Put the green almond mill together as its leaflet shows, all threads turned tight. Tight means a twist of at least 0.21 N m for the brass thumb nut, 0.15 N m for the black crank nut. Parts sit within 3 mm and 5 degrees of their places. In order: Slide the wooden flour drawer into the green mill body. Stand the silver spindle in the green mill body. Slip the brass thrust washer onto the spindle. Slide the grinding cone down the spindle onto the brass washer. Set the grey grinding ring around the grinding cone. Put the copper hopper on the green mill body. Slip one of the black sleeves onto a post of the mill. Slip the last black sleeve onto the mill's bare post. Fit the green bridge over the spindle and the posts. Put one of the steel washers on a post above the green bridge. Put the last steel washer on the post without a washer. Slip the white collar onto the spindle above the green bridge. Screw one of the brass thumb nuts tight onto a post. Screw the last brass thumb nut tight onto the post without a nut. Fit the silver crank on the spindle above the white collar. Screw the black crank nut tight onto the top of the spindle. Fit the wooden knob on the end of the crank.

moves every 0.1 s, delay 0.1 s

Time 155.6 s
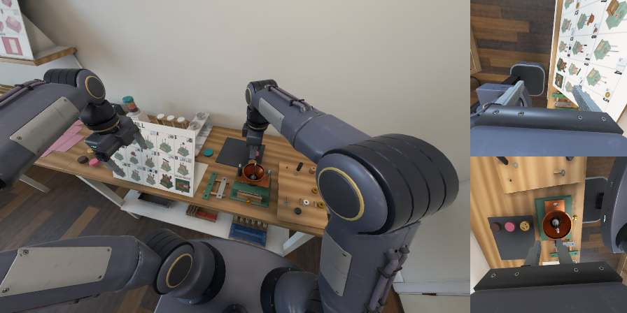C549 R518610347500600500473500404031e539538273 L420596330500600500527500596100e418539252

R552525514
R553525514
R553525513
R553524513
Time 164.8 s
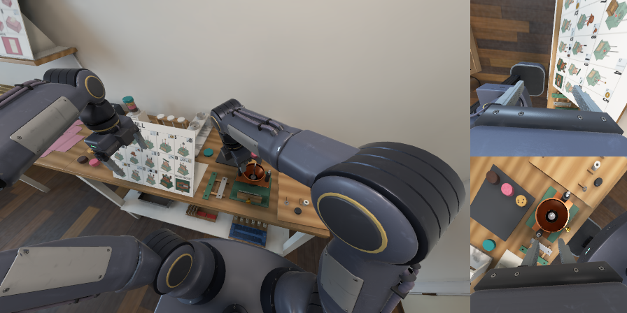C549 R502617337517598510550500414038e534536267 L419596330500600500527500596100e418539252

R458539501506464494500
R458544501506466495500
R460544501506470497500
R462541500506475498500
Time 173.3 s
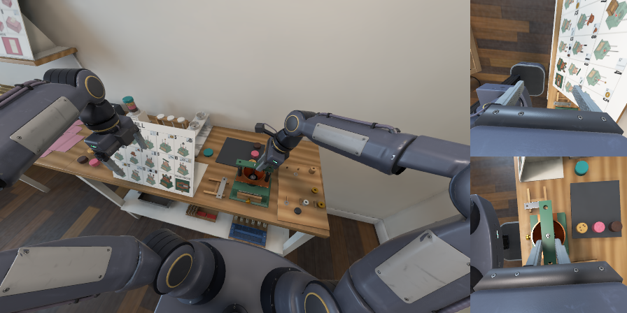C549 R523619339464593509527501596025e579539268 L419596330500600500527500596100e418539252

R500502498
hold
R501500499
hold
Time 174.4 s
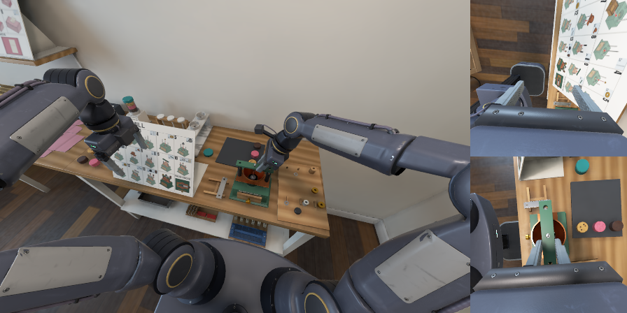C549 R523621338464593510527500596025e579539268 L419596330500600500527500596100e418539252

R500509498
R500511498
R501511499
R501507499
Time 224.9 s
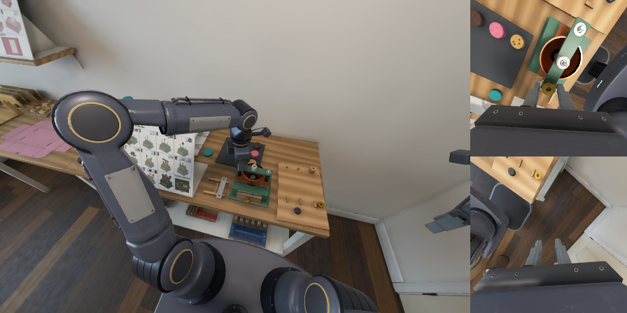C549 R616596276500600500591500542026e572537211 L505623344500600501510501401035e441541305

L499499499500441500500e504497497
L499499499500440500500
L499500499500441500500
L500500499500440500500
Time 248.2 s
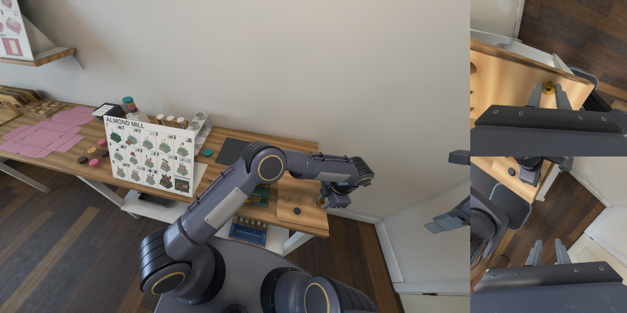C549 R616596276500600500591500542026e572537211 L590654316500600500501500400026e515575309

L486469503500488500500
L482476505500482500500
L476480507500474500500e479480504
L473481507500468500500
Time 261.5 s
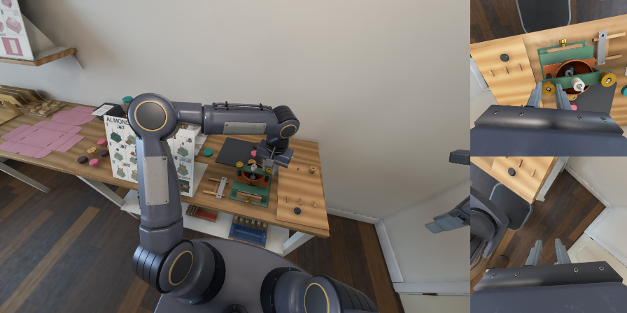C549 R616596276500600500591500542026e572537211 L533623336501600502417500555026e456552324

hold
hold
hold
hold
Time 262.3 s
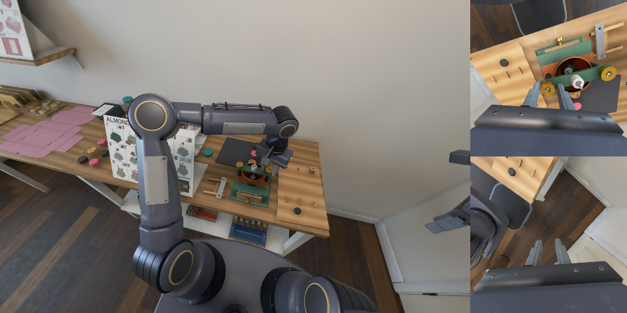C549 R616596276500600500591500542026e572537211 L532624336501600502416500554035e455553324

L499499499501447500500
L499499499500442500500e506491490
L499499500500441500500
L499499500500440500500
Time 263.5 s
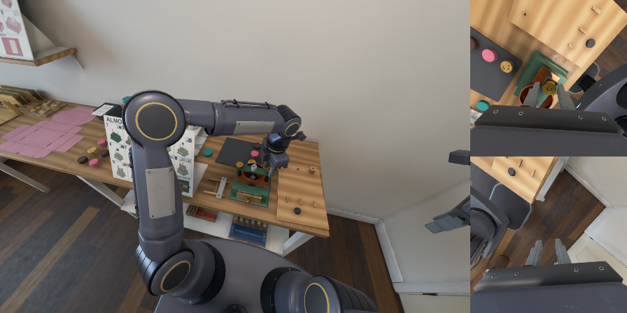C549 R616596276500600500591500542026e572537211 L532624336499600500523500403035e463542310

L499499499500440500500
L499499500500440500500e505496492
L499499499500441500500
L499500499500441500500
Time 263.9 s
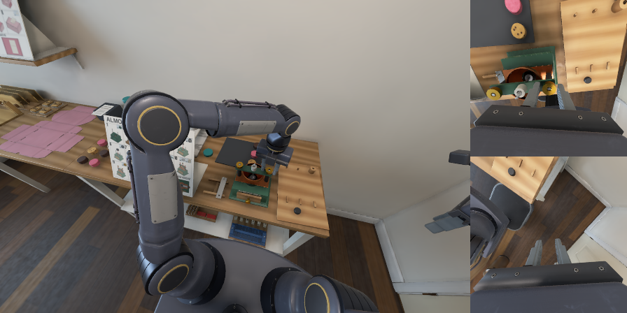C549 R616596276500600500591500542026e572537211 L532624336500600499593500463035e465540305

L499499499501440500500
L499499499501441500500
L499499499500441500500
L499499499500440499500
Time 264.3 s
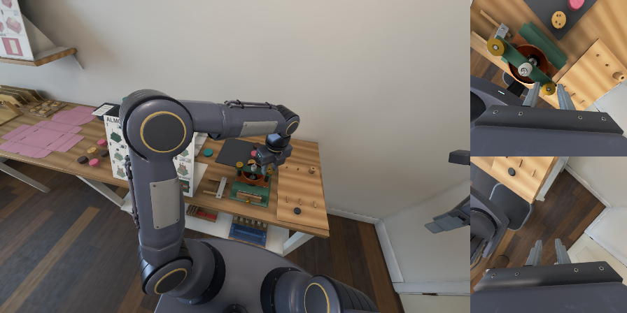C549 R616596276500600500591500542026e572537211 L532624336501600499588500547035e468538300

L499499499500443499500
L499499499500451500500
L498499499500460500465
L499499500500478500500
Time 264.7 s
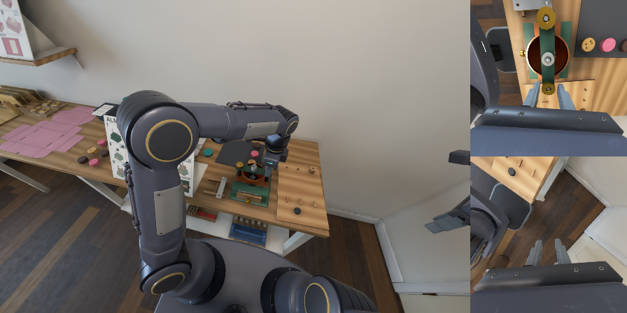C549 R616596276500600500591500542026e572537211 L532624336502600500538500593035e471536295

hold
L499500499500499500500
hold
hold
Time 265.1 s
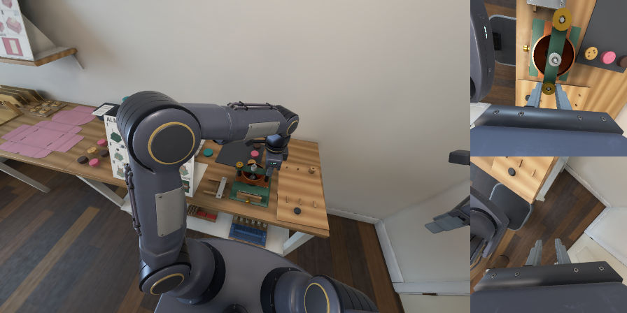C549 R616596276500600500591500542026e572537211 L532624336502600500518500598026e472536294

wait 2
L498500500501515500500
L498500500501530500500
L498500500501545500500
L498500500500554500500
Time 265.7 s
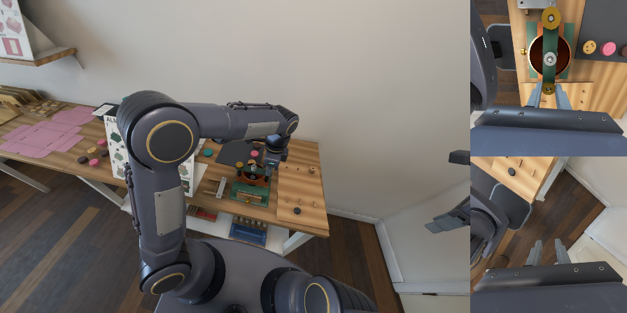C549 R616596276500600500591500542026e572537211 L532624336502600500532500595026e471536295

L498500500500559500500
L498500500500559500500
L498500500500559500500
L498501499500560500500
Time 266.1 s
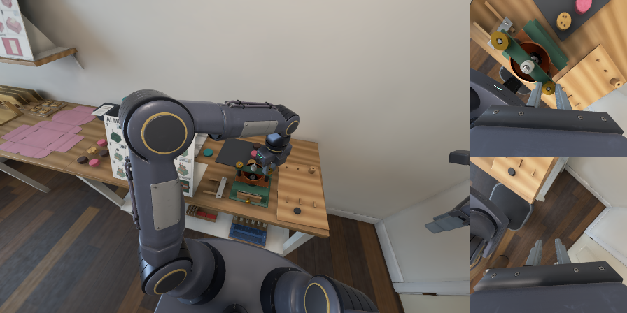C549 R616596276500600500591500542026e572537211 L532624336501600499589500546026e468538300

L498501499500559500500
L498501499500560500500
L498501499500560500500e491507515
L498501500500559500500
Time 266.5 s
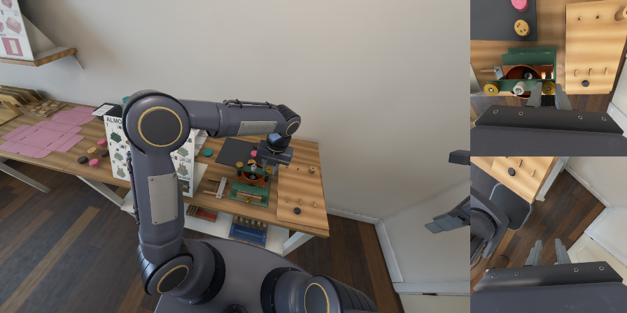C549 R616596276500600500591500542026e572537211 L532624336500600499588500453026e466540305

L497501500500559500500
L497501500500559500500
L497501500500559500500
L497501500500559500500
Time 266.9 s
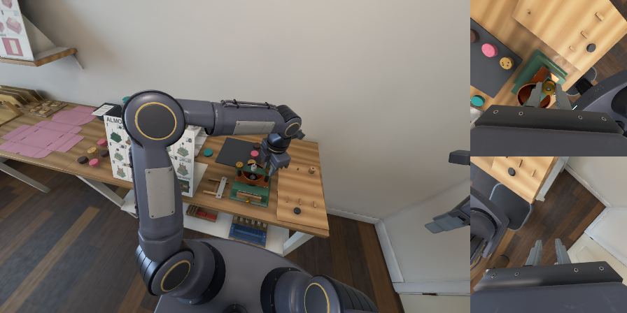C549 R616596276500600500591500542026e572537211 L532624336499600500522501402026e462543310

L497501500500560500500
L497501500500560500500
L497501500500559500500
L497501500500560501500
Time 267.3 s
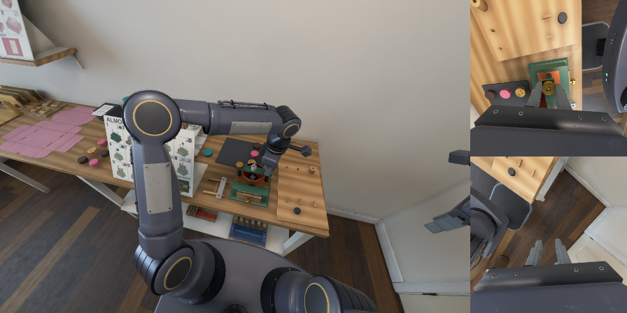C549 R616596276500600500591500542026e572537211 L532624336500600501450501413026e460545315

L497501500500560500500
L497501500500561500500
L498501500500559500500
L498502500500559500500
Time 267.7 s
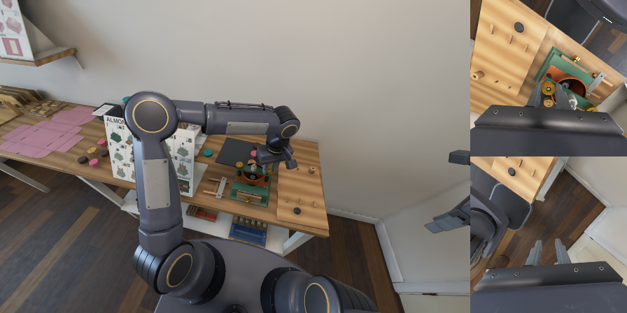C549 R616596276500600500591500542026e572537211 L532624336501600502400501492026e457549320

L498502500501550500500e494513514
L498502500500538500510
L498502500500522500509
L498502500500509500500
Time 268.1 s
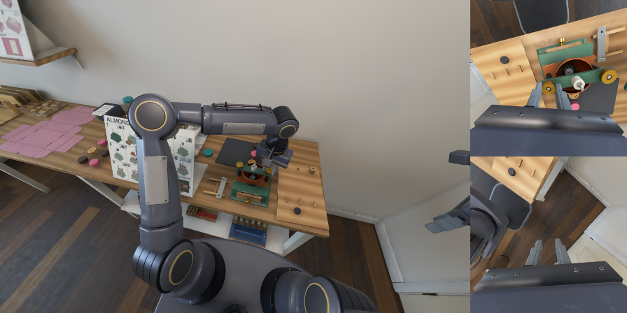C549 R616596276500600500591500542026e572537211 L533623336502600502420500559026e455554325

hold
L499499499500497500500
L499499498500485500500
L499499499500470500500
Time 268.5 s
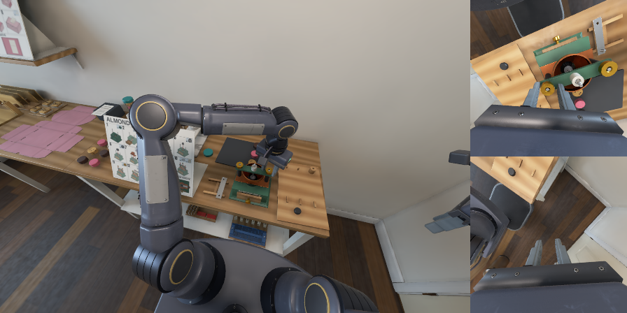C549 R616596276500600500591500542026e572537211 L532624336501600502424500565035e455554325

L499499499500456500500
L499499499501445500500
L499499499501441500500
L499499499500440500500
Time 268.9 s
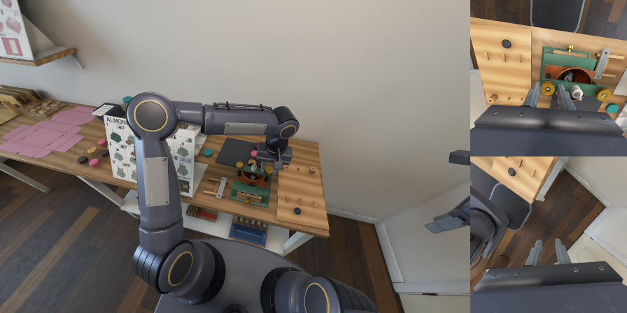C549 R616596276500600500591500542026e572537211 L532624336501600502401500512035e456550321

L500499500500439500500
L499499499500440500500
L499499499500439500500
L499499500500440500500
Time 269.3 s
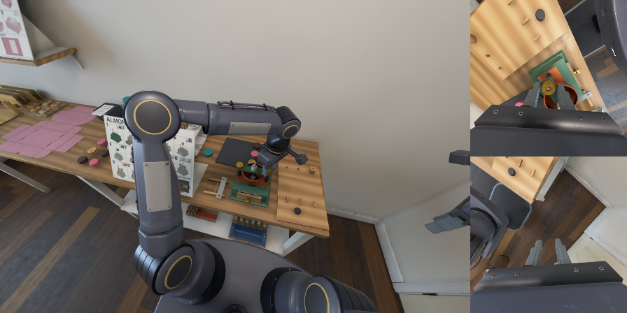C549 R616596276500600500591500542026e572537211 L532624336499600502420500440035e460546315

L499499500500439500500
L499499499501439500500
L499499499501440500500e505495491
L499499499500440500500
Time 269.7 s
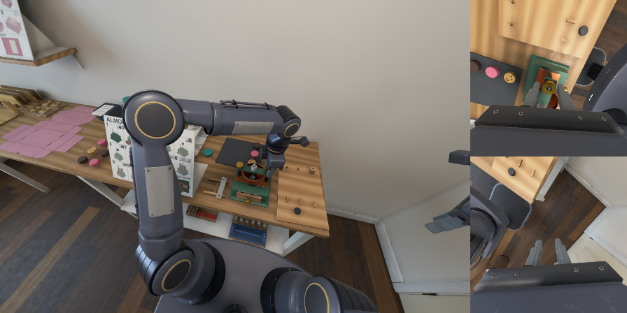C549 R616596276500600500591500542026e572537211 L532624336499600500506501400035e463543310

L499500499500440500500
L499499499500439500500
L499499499500439500500
L499499499500439499500
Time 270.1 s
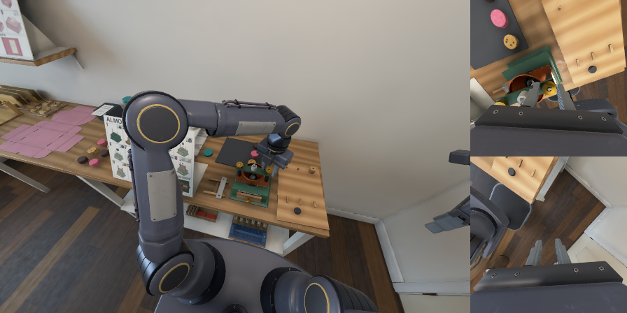C549 R616596276500600500591500542026e572537211 L532624336499600499580500440035e465541306

L499500499500440499500
L498499499500439500500
L499499499500439500500
L499499499500439500500
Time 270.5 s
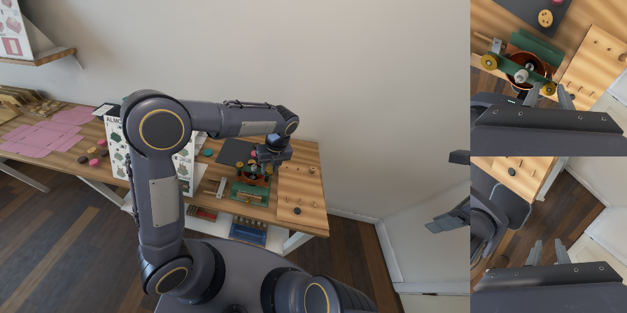C549 R616596276500600500591500542026e572537211 L532624336501600499597500523035e468538301

L499499499500439500500
L499499499500439500500
L499499499500440500500
L499499499500441500500
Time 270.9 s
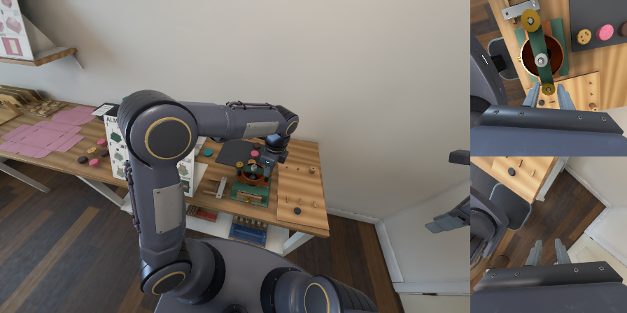C549 R616596276500600500591500542026e572537211 L532624336502600499555500584035e471537296

L499499499501450500500
L499500499501460500465
L499500500500477500500
hold
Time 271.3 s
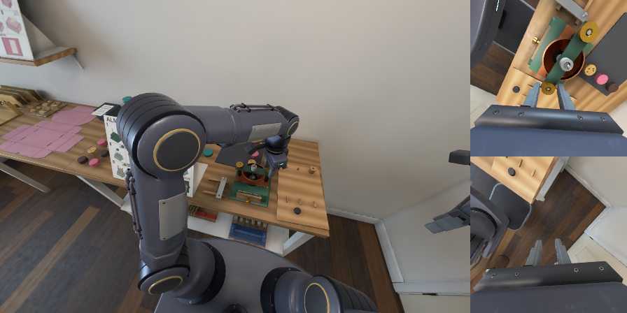C549 R616596276500600500591500542026e572537211 L532624336502600501474499597035e474536291

L498499500
L498499500
hold
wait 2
L498499500501514500500
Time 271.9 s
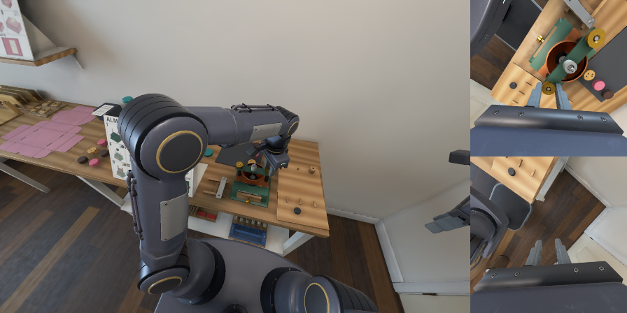C549 R616596276500600500591500542026e572537211 L532624336502600501467500594026e475536290

L498499500501530500500
L498500500500545500500
L498500500500556500500
L498500500500560500500e488503516
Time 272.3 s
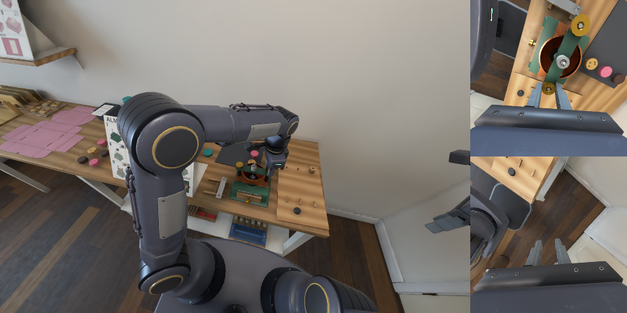C549 R616596276500600500591500542026e572537211 L532624336502600500494500600026e473536293

L498500500500560500500
L498500500500561500500
L498500500500561500500
L498500500500560500500
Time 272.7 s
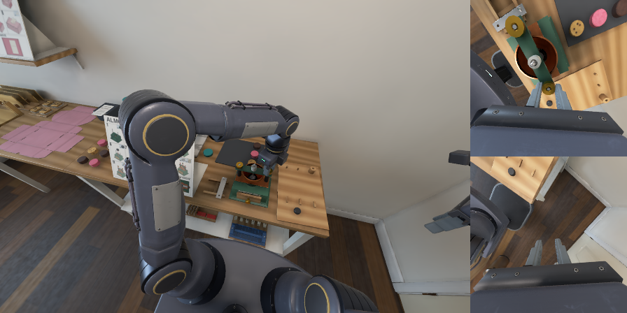C549 R616596276500600500591500542026e572537211 L532624336501600499579500561026e469538299

L498500500500562500500
L498500500500561500500
L498500500500561500500
L498500500500560500500
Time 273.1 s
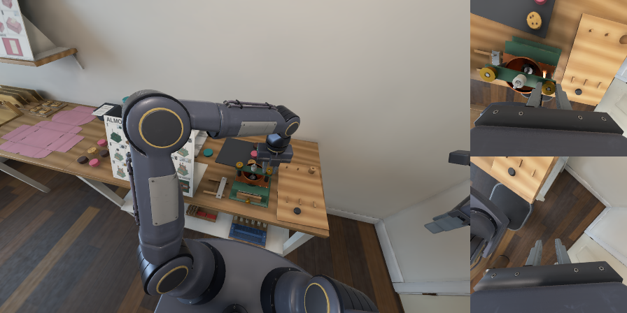C549 R616596276500600500591500542026e572537211 L532624336500600499598500479026e466540304

L498500500500562500500
L498500500500562500500
L498500500500563500500
L498500500500561500500
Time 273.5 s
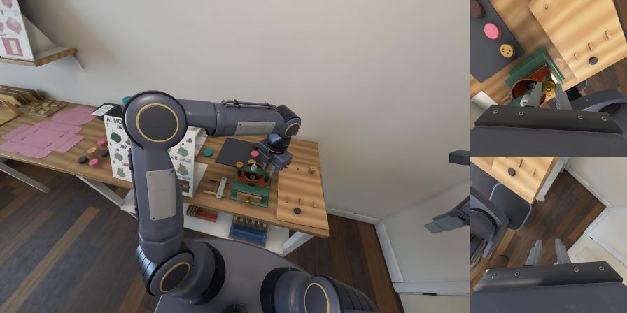C549 R616596276500600500591500542026e572537211 L532624336499600500548500412026e464542309

L498501500500562500500
L498501500500562500500
L498501500500562500500e492510514
L499500500500562500500
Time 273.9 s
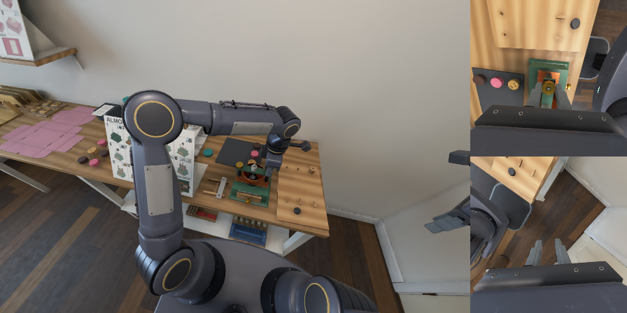C549 R616596276500600500591500542026e572537211 L532624336499600501464501407028e461544313

L499500499500561500500
L499500498500552500500
L499500498500540500500
L499500498500524500500
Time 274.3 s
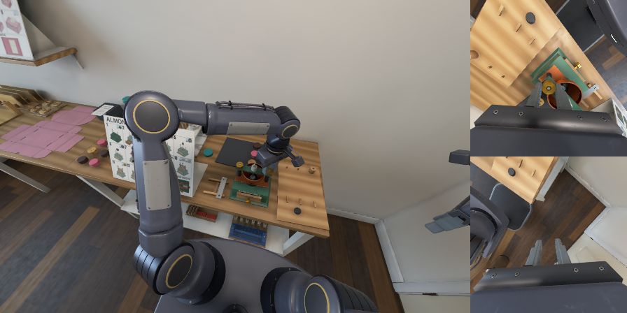C549 R616596276500600500591500542026e572537211 L532624336500600502410501456027e458548318

L498500498
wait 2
L498500498500501500510
L498500498500501500509
hold
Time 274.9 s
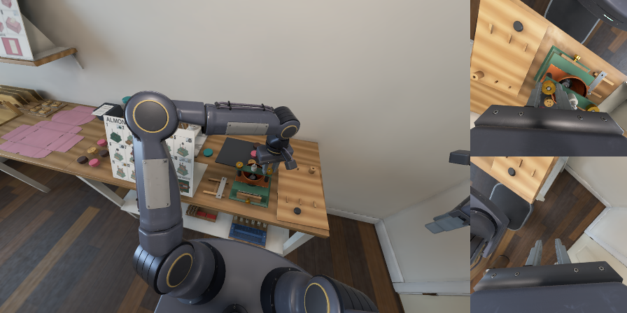C549 R616596276500600500591500542026e572537211 L532624336500600502402501482027e457549319

hold
hold
hold
hold
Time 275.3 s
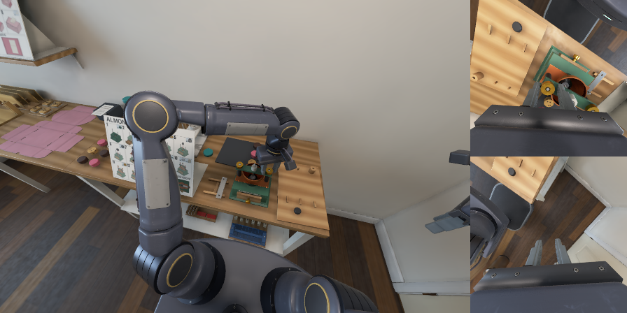C549 R616596276500600500591500542026e572537211 L532624336500600502401501483036e457549319

hold
L499489499
L498478499
L495470496
L489470491501501500500
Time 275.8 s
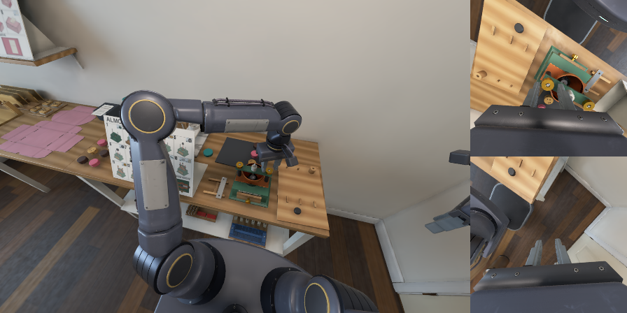C549 R616596276500600500591500542026e572537211 L532618336500600502401501483036e457548318

L479480485502503500500
L470494480502505501500
L462509479503507501500
L458519481505509500500
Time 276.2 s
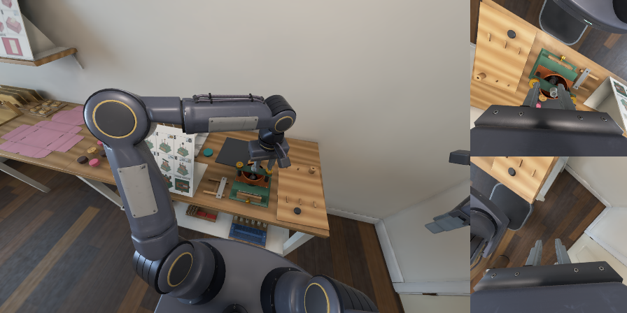C549 R616596276500600500591500542026e572537211 L523613330500600505401500488036e449543311

L453526485506511500500
L451529491507513500500
L452530503507514500500
L452532512507514500500
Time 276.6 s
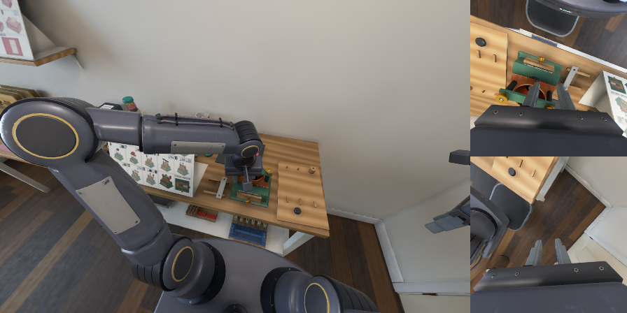C549 R616596276500600500591500542026e572536211 L504624325502599514400501505036e435538297

L458533520506512500500
L466533524506509500500
L476531523504506500500
L484529518502504500500
